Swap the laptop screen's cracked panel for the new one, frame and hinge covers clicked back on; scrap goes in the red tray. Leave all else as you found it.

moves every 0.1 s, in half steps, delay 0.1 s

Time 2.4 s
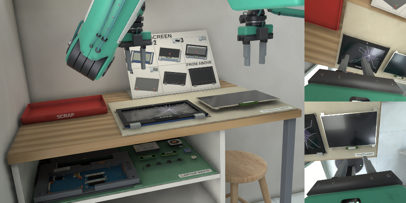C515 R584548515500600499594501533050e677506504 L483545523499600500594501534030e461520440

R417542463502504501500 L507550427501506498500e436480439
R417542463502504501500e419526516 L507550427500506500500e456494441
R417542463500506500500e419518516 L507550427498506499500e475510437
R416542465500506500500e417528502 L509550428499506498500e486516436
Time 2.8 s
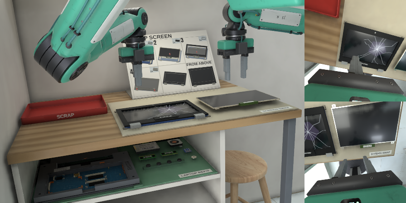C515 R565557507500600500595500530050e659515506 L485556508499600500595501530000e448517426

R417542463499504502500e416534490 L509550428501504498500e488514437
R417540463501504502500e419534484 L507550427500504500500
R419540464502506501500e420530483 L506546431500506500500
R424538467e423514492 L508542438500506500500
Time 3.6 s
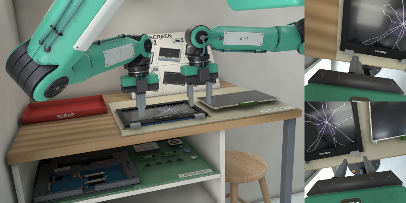C515 R535573495500600500597500524050e627523504 L487574484500600500597500524000e444521401

hold
hold
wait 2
R502498499 L502496499
R505498497
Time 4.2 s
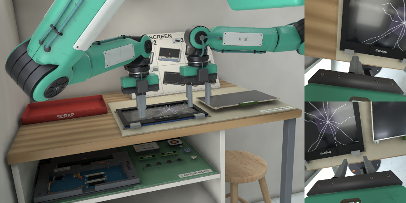C515 R534573494500600500597500524050e627523504 L487574483500600500597500524000e444521401

L502496499
R502498499
L502498499
hold
Le515514498
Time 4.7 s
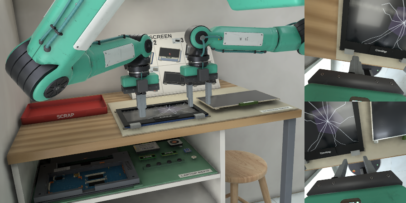C515 R535573494500600500597500524050e627523504 L487574483500600500597500524000e444521401

Le539536488
L504498499e557552480
Le567554481
L502498501e573552484
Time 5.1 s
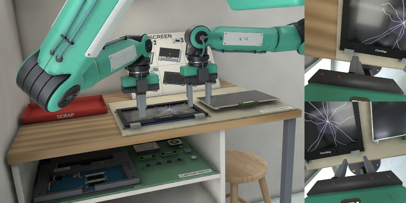C515 R535573494500600500597500524050e627523504 L487574483500600500597500524000e451527398

Le576550487
Le579546490
Le578540494
Le550524499
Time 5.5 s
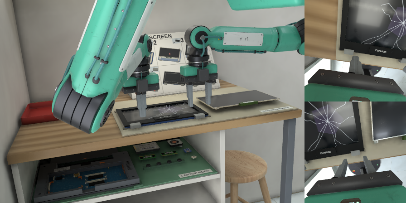C515 R535573494500600500597500524050e627523504 L487574483501600500597499524000e467538394

hold
hold
R501502498 L501498502
R504514499 L512500516
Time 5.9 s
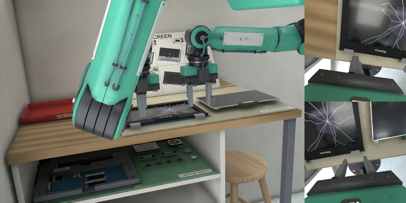C515 R535573494500600500597500524050e627523504 L487574483500600500597500524000e473541394

R506528500 L523504531
R508536502 L527516538499500502500
R504538501 L526526536
R502530499 L515526521
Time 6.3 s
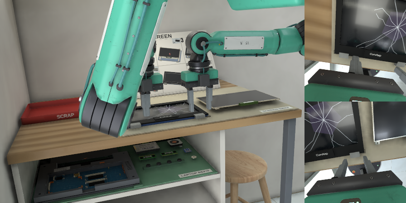C515 R535579495500600500597500524050e628524503 L491576489500600500597500524000e476542399

R501518496 L505524503502500501500
R501508496 L502520499
L501518498
L501518498
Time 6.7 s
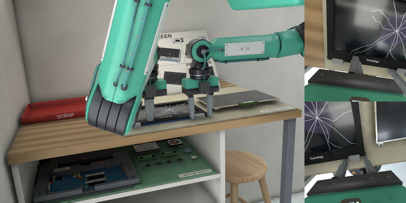C515 R536584494500600500597500524050e628525502 L493581492499600500597501524000e478542401

hold
hold
R499498502500500500460
R500498500500500500460
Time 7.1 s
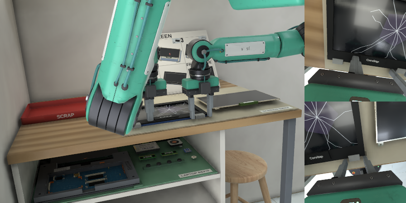C515 R536584494500600500597500524050e628525502 L493581492499600500597500524000e478542402

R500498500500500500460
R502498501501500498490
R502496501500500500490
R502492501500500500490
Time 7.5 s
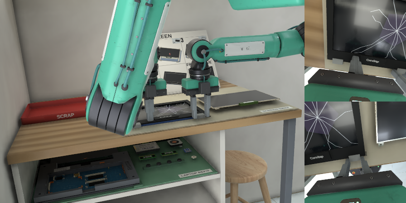C515 R536584494500600500597500524033e628525502 L493581492500600500597500524000e478542402

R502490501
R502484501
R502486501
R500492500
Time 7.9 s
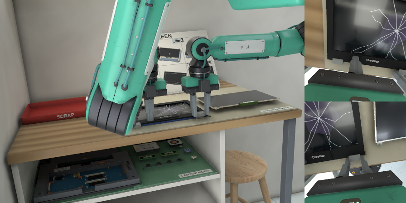C515 R536581494500600500597500524033e628524503 L493581492500600500597500524000e478542402

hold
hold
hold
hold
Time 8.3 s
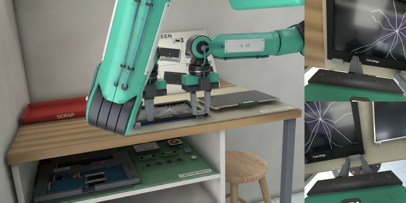C515 R536581494500600500597500524034e628524503 L493581492500600500597500524000e478542402

hold
R498500499
hold
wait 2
R503500488e502508492 L501492498
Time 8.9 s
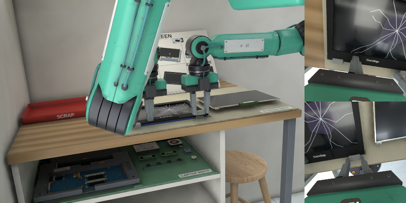C515 R535581494500600500597500524033e627524503 L493581492500600500597500524000e478542402

R507500475e506512487 L494468492
R508504469 L470454471
R508510469 L451458450500500500540
R506516479 L449474449500500500540
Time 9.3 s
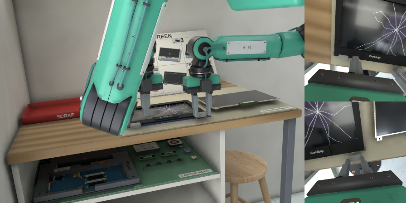C515 R537582490500600500597500524033e628526501 L488575488499600500597501524000e475542400

R502514492 L460484462500500500540
R501508502 L480494480500500500521
R501504502500500500517 L495498495
hold
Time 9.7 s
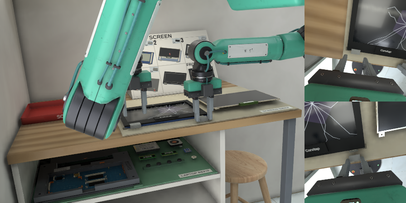C515 R537584488500600500597500524033e629527500 L481572482500600501597500524050e470540392

hold
hold
R502496499
R502484499
R498470501500500500460
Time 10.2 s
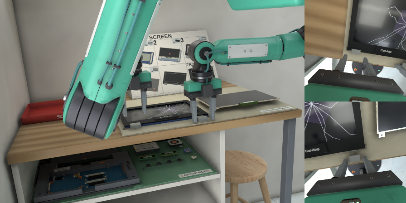C515 R537584488500600500597500524050e629527500 L481572482499600500597500524050e470540392

R485462510500500500460
R470462519500500500460
R467470524500500500475
R470480521e472494505
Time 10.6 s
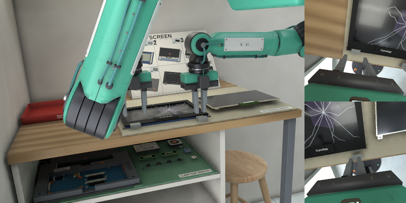C515 R533577491500600500597500524004e625524503 L481572482499600500597500524050e470540392

R485490510
hold
hold
hold
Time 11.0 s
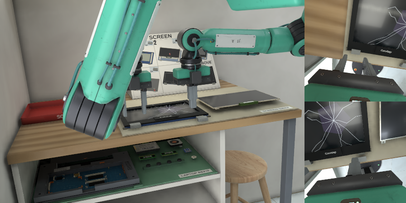C515 R529575494501600500597500524000e621524503 L481572482500600500597500524050e470540392

R500500500
hold
R491502504 L501506498
R476506512 L501522498
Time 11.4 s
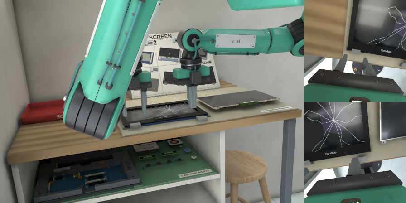C515 R529575494500600500597500524000e621523503 L481572482499600500597500524050e470540392

R464516517 L502534501
R462528517 L502536501
R472532513 L502530499
R488526505499500502500 L502522499500500500500
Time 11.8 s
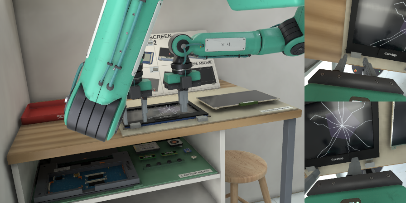C515 R521580498501600500597499524000e614523503 L481579482500600500597500524050e471540390

R499522502 L502512499
R502520499 L502504499
R502518499
hold
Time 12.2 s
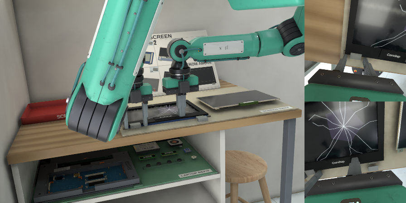C515 R520583498500600500597500524000e613523502 L481582481499600500597500524050e471540390

hold
L500498500500500500460
L500498500500500500460
L500498500500500500460
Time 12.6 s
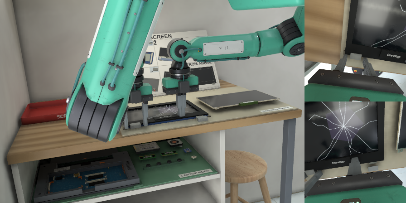C515 R520583498500600500597500524000e612523502 L481582482500600500597500524040e471540390

L500498500500500500466
hold
L500494500
L500488500
L500484500
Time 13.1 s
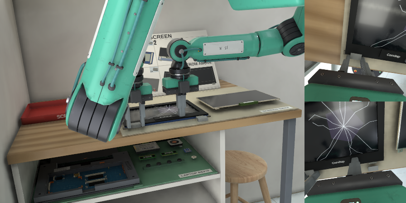C515 R520583498500600500597500524000e612523502 L481581482500600500597500524033e471540390

L500486500
L500490500
hold
hold
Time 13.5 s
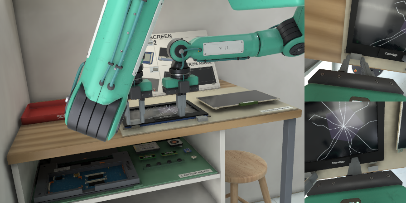C515 R520583498500600500597500524000e612523502 L481579482499600500597500524033e471540390

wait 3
L500500500
hold
hold
R503494505500498500500 L503500488
R506472516500496500500e504492509 L507500475
R509466550500488500500e508478523 L508504469
R516478581500478500500e511466536 L510510470
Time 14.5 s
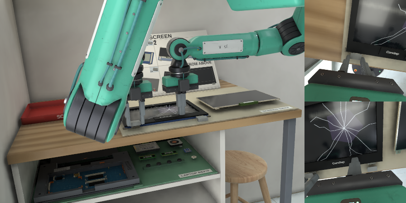C515 R520581500500600500597500525000e613522503 L481579480500600500597500524033e471540388

R519490598500474500500e510464538 L509514482
R517496598500474500500e508466533 L503514495
R514498580500480500500e504472524 L500508500
R508498556501486502500
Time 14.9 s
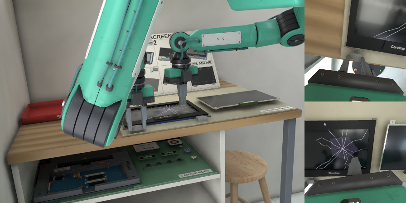C515 R524578520501600500591500542000e615515511 L483582476500600500597500524033e471540384

R505498526502492501500
R504498507
hold
L502500499
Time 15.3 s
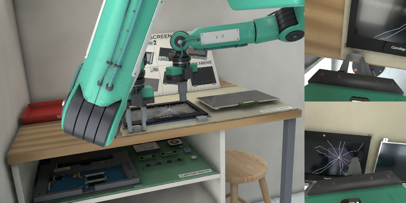C515 R525578528500600500588499548000e615512513 L482582476500600500597500524033e471540384

hold
hold
hold
R503498497
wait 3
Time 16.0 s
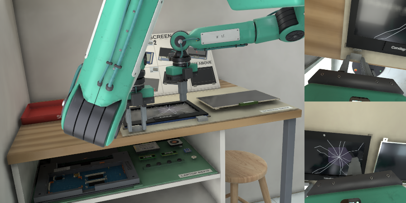C515 R525578527500600500588499548000e616512513 L482582476499600500597500524033e471540384

L502500499500500500517
hold
hold
hold
L501490498
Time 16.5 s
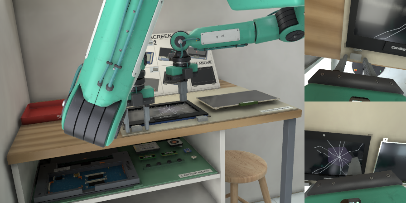C515 R525578527500600500588499548000e616512513 L483583476500600500597500524050e472540384

L501472498
L512458509
L532454527
L550464546500500500540
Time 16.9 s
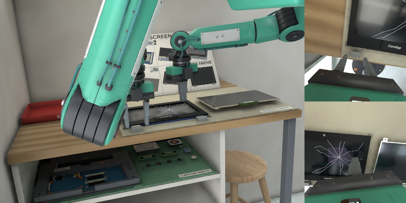C515 R525578527500600500588499548000e616512513 L483578476500600500597500524050e471540385

L563480558500500500540
L568492562500500500540
L567496559500500500526
L559496551
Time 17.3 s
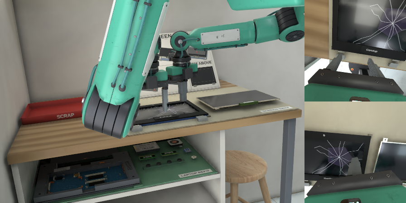C515 R525578528500600500588499548000e616512513 L496573488500600500597500524091e478543400

L543494539
L527496524
hold
L502498499500500500500
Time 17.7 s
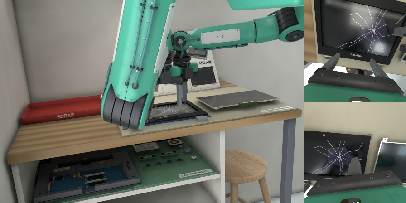C515 R525578528500600500588500548000e616512513 L505572497500600500597500525097e484543410

hold
hold
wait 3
L503498497
hold
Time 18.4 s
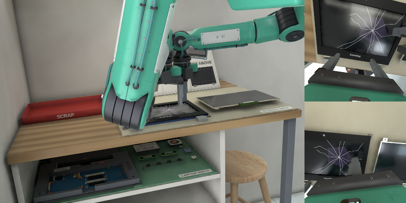C515 R525578528500600500588500548000e616512513 L505572497500600500597500525097e485543410

hold
hold
R502514499 L500512500
R502528499 L500526500
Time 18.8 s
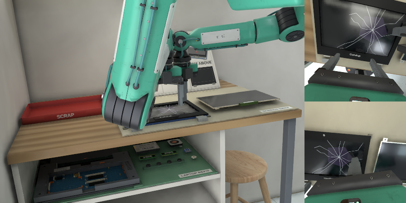C515 R525578528500600500588500548000e616512513 L506572497500600500597500525097e485543410

R501528498 L501532498
R501522498 L501530498
R501520498 L501524498
R501518498 L501516498
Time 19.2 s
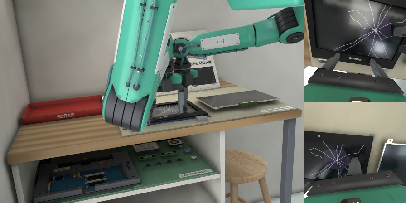C515 R525584528500600500588500548000e615514512 L506579497500600500597500525097e485544409

R502518499
L499502502
hold
L499500502500500500460
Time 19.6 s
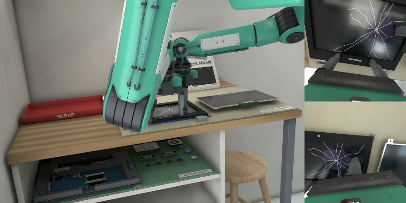C515 R525584528500600500588500548000e615514512 L506581497500600500597500524097e485544408

L500500500500498500460
L500500500500498500460
L500500500500498500490
L500498500500498500490
L500492500500498500490
L500486500
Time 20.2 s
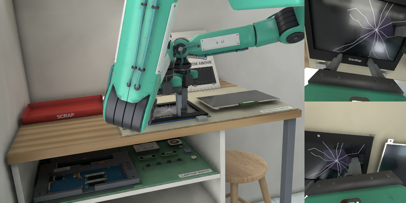C515 R525584528500600500588500548000e615514512 L506581497500600500597500524081e485544408

L500482500
L500486500
L500492500
L500496500
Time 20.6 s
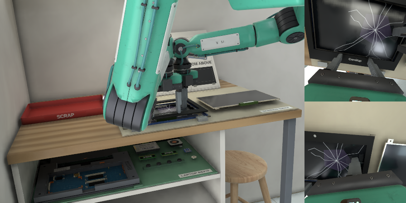C515 R525584528500600500588500548000e615514512 L506578497500600500597500525081e485544409

hold
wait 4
L499498502
hold
hold
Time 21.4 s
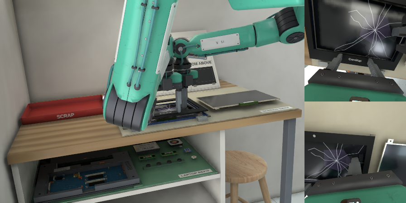C515 R525584528500600500588500548000e615514512 L506578497500600500597500525081e485544409

L500500500
R502514499
R502498499
R502476499 L499496498
R503444497e510488511 L491486494
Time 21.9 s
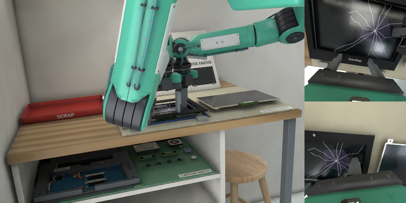C515 R525583528501600500588499548000e615514512 L505578498500600500597500525081e485544409

R510424494499500502540e517484515 L480476488
R534434490500504500540 L452482479
R559456487500508500540 L423494471
R575482483500510500540 L409500467
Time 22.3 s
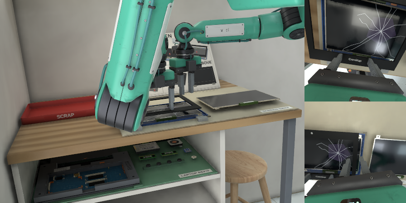C515 R530570526500600500589500546040e620511515 L497574495500600500597500525081e482543407

R580498480500510500537 L408500465
R582504479500510500500 L408498465
R584504479500512500500e576508485 L406498466
R584504481501512498500e577506483 L406500466
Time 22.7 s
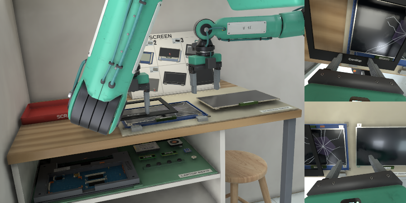C515 R547569522499600500592500539085e637511515 L477574487500600500597500525081e471540397

R582506481499510498500e575500483 L406500464
R582504481498510499500e577496481 L406498464
R582504481500510500500 L408498465
R582504479500510500500 L408498465
